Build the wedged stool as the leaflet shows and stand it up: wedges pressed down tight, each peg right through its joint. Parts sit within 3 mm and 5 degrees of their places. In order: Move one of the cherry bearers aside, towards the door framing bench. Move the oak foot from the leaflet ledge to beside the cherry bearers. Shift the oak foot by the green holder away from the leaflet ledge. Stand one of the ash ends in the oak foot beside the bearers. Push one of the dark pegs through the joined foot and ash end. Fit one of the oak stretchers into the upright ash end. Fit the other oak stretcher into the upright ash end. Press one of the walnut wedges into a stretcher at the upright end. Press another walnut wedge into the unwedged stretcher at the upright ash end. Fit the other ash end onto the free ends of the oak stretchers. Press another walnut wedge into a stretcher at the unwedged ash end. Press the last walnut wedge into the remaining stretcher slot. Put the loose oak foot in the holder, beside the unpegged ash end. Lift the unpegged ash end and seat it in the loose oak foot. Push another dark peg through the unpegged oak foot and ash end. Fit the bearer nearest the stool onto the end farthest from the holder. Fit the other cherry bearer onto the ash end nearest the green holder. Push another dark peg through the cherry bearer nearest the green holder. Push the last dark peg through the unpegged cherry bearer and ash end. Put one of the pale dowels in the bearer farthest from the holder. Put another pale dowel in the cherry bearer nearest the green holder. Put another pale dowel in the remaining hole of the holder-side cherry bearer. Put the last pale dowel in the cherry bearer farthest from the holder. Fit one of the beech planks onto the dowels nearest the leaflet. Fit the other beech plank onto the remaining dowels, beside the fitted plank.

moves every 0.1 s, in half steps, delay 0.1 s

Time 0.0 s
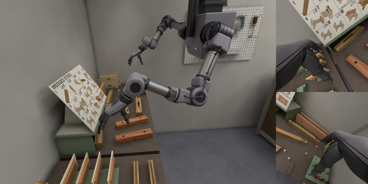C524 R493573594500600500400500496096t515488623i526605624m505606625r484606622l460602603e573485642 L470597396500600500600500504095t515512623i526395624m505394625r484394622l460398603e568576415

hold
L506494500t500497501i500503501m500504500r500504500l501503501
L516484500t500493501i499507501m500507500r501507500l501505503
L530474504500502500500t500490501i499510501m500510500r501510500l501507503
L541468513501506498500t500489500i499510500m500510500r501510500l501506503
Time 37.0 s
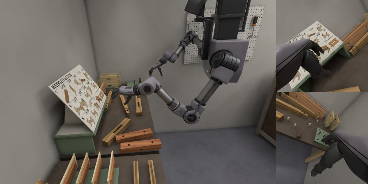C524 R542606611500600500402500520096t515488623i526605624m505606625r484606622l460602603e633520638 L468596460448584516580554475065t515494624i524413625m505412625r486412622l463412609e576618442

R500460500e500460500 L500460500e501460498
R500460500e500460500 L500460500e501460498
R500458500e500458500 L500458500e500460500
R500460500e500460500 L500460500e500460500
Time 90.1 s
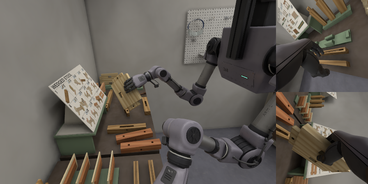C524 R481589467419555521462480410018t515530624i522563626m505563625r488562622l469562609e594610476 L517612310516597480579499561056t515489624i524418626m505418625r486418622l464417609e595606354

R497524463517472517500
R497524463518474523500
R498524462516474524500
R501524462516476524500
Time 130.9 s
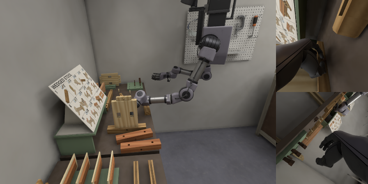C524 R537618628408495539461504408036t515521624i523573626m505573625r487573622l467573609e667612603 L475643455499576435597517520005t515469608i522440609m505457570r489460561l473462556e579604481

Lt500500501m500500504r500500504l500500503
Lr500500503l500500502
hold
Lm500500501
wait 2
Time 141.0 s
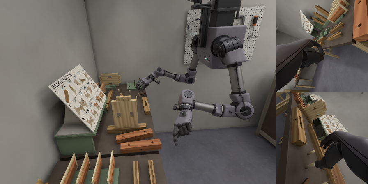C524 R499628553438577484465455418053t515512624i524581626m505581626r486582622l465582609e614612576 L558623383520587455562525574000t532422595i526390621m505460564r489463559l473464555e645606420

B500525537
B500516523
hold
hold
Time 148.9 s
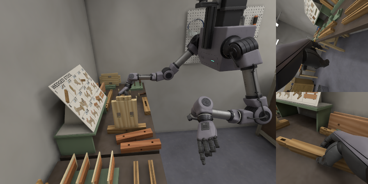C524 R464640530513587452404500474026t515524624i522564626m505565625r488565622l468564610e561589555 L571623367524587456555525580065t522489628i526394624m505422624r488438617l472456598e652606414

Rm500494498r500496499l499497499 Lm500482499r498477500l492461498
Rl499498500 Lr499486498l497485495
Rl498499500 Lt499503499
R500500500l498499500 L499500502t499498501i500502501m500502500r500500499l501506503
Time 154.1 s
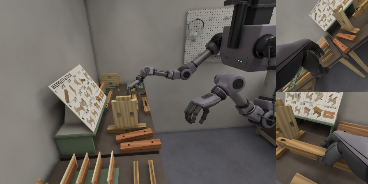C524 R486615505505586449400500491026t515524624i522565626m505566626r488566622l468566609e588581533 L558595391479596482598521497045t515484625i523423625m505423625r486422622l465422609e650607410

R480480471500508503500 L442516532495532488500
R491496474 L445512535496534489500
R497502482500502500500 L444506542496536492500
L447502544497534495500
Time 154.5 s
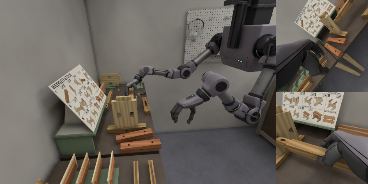C524 R483614499502586449400499494026t515524624i522565626m505566626r488566622l468566609e587579529 L546598399482597483595512471045t515484625i523423625m505423625r486422622l465422609e636604417

L450498547498534496500
R499498502 L452496548498536496500
Rr500496499l500499500 L453492547497536497500
L455488551497536500500
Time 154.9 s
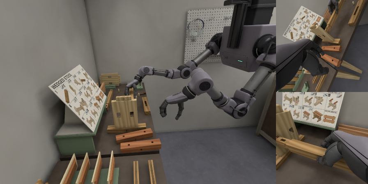C524 R483614499502586449400499494026t515524624i522565626m505566626r488566622l468566609e587579528 L535597409482597486584508447045t515484625i523423625m505423625r486422622l465422609e624598423

L459486552499536502500
L461482556497536503500
L461480556497536503500
L464478556499536504500
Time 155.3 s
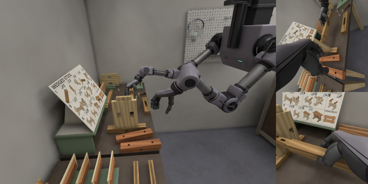C524 R483614499502586449400499494026t515524624i522565626m505566626r488566622l468566609e587579528 L526593422477597490566508426045t515484625i523423625m505423625r486422622l465422609e614592428

L468476557498536506500
L472474555498534506500
L472472558499536507500
L474470559498536509500
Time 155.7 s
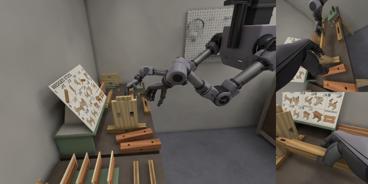C524 R483614499502586449400499494026t515524624i522565626m505566626r488566622l468566609e587579528 L520588435470595496543509410045t515484625i523423625m505423625r486422622l465422609e607584433

L475474555497532510500
L471484547497530513500
L465494536496528517500
L459508521492520525500
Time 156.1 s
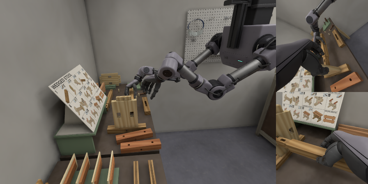C524 R483614499502586449400499494026t515524624i522565626m505566626r488566622l468566609e587579528 L513584445461592501520509402045t515484625i523423625m505423625r486422622l465422609e602578437

L454520511490516531500
L452528504490514531500
L453526500487512531500
L457524498486512530500
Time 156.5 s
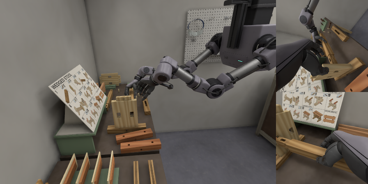C524 R483614499502586449400499494026t515524624i522565626m505566626r488566622l468566609e587579528 L502588446441581499507504400045t515484625i523423625m505423625r486422622l465422609e601577438

L463524500488510527500
L474516499492506519500
L486508498494502510500
hold
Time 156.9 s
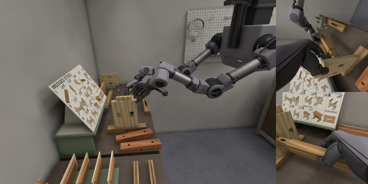C524 R483614499502586449400499494026t515524624i522565626m505566626r488566622l468566609e587579528 L495592446430572497501497400045t515484625i523423625m505423625r486422622l465422609e601577439

L497500500499500502500
L500500500
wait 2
L493506499
L486512498502500501500
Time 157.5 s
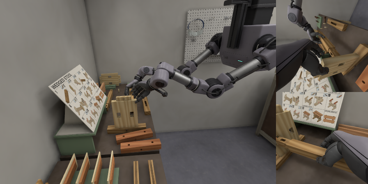C524 R483614499502586449400499494026t515524624i522565626m505566626r488566622l468566609e587579528 L495592446430571497501497400045t515484625i523423625m505423625r486422622l465422609e601577439

L477522499
L470528498
L470528498
L476522498
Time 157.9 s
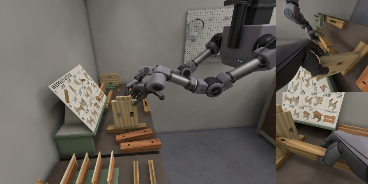C524 R483614499502586449400499494026t515524624i522565626m505566626r488566622l468566609e587579528 L490597446430571497501497400045t515484625i523423625m505423625r486422622l465422609e598573437

L483516499
L488510498
Rt505532489i498479492l499499500 L494504500
hold
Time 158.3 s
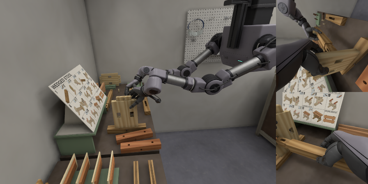C524 R483614499502586449400499494026t515524624i522565626m505566626r488566622l468566609e587579528 L486601446430571497501497400045t515484625i523423625m505423625r486422622l465422609e596570436

hold
hold
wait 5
Lt500496500i500504500m500504500r500504500l501503500
Lt500495500i500505500m500505500r500505500l501505500
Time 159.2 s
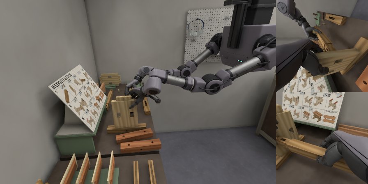C524 R483614499502586449400499494026t515524624i522565626m505566626r488566622l468566609e587579528 L486601446429571497501497400043t515483625i523424625m505424625r487423622l466423609e596570436

Lt500495500i500505500m500505500r500505500l501505500
Lt500495500i500505500m500505500r500505500l501505500
Lt500496500i500505500m500505500r500505500l501505500
Lt500495500i500505500m500505500r500505500l501505500
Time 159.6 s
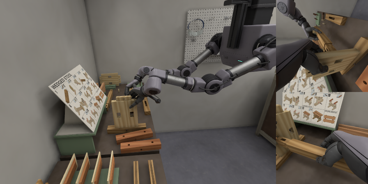C524 R483614499502586449400499494026t515524624i522565626m505566626r488566622l468566609e587579528 L486601446429571497501497400030t515477625i522431625m505431625r487430622l467429609e596570436

Lt500495500i500505500m500505500r500505500l501505500
Lt500495500i500505500m500505500r500505500l501505500
Lt499500500i500505500m500505500r500505500l501505500
Lt500501500m500505500r500505500l501505500
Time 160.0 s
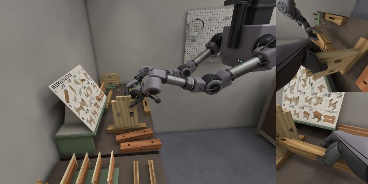C524 R483614499502586449400499494026t515524624i522565626m505566626r488566622l468566609e587579528 L486601446429571497501497400021t515473625i522436626m505437626r488436622l468436609e596570436

L497500500t500493498i500503499m500501499r501506500l501505500
Lt502480494i499507497m500502498
Rt503532489r500497499l500499500 Lt503471490i499511496m500504498r500504499
Lt503470489i499513495m500506497r500506498
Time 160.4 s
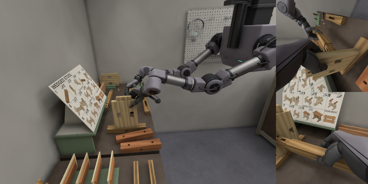C524 R483614499502586449400499494026t515524624i522565626m505566626r488566622l468566609e587579528 L486601446429571497501497400019t515471624i522437625m505437625r488439623l469441609e596569436

Li499514495m500507497r501507497
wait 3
R498498496
R498498493
R498498493
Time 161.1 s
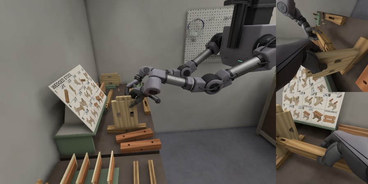C524 R483614498502586449400499494026t515524624i522565626m505566626r488566622l468566609e587579528 L486601446429571497501497400018t515471624i522438625m505438625r488439622l469441609e596569436

R498498493502502501500
hold
R500498497 L500498500
R498498496
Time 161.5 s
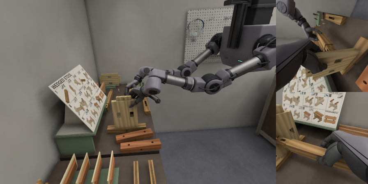C524 R483614497501587450400499495026t515524624i522565626m505566626r488566622l468566609e587579527 L486601446429571497501497400018t515471624i522438625m505438625r488439622l469441609e596569436

R499498492
R499498489
R501498490
R501496490
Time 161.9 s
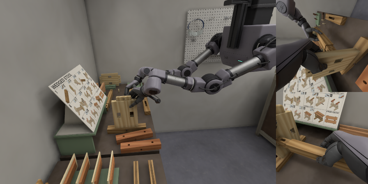C524 R483614495502587450400499495026t515524624i522565626m505566626r488566622l468566609e587578526 L486601446429571497501497400018t515471624i522438625m505438625r488439622l469441609e596569436

R499498489
R499498489
R499498489
R501498490
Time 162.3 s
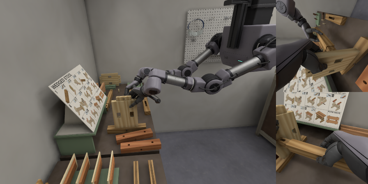C524 R483614493501587450400499495026t515524624i522565626m505566626r488566622l468566609e587578524 L486601446429571497501497400018t515471624i522438625m505438625r488439622l469441609e596569436

R501498490
R499498489
R499498489
R499496489
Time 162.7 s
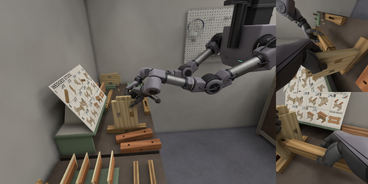C524 R483614490501587450400499495026t515524624i522565626m505566626r488566622l468566609e588577523 L486601446429571497501497400018t515471624i522438625m505438625r488439622l469441609e596569436

R501498490
R499496489
R499498489
R499496489 Lm500506498
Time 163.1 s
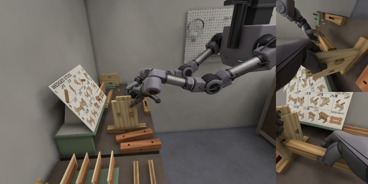C524 R483614488501587450400499495026t515524624i522565626m505566626r488566622l468566609e588577521 L486601446429571497501497400018t515471624i522438625m505438625r488439622l469441609e596569436

R501498490
R501498490
R499498489
R499496489
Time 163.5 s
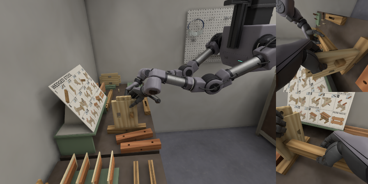C524 R484614485501587450400499495026t515524624i522565626m505566626r488566622l468566609e588576520 L486601446429571497501497400018t515471624i522438625m505438625r488439622l469441609e596569436

R499496489
R499498489
R499498489
R501498490
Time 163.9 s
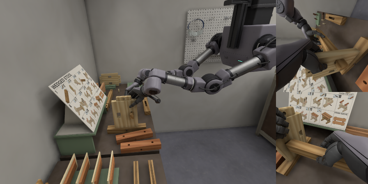C524 R483614483501587450400499495026t515524624i522565626m505566626r488566622l468566609e588575518 L486601446429571497501497400018t515471624i522438625m505438625r488439622l469441609e596569436

R501498490 Lt503472490r501508497
R499498492t505532489r499498500l500499500
R499498492
hold
